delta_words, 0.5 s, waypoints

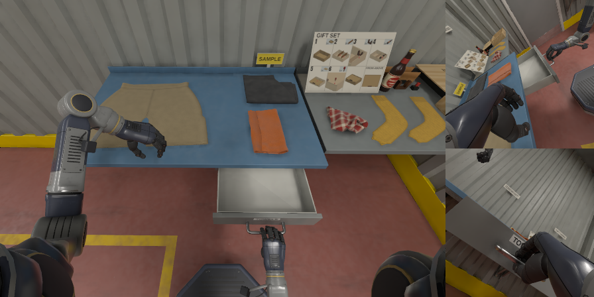R 158 777 194, 1 56 83, 0 -83 56, 0, tips 15 37 123, 22 49 124, 4 50 124, -13 52 121, -28 53 109. L -236 514 367, 0 100 0, -98 0 -18, 37, tips 15 -21 124, 21 -72 125, 4 -73 125, -12 -73 122, -27 -75 110. Base. Head 0 53. Camera 1508, 0 80 61, 100 0 0

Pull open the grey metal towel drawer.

R left 1 up 2 near 11 tipleft 1t505537480i497486493m500499500r501493496l503496498 L right 0 close 1t500500500i500500500m500500500r500501500l500500500 E500500
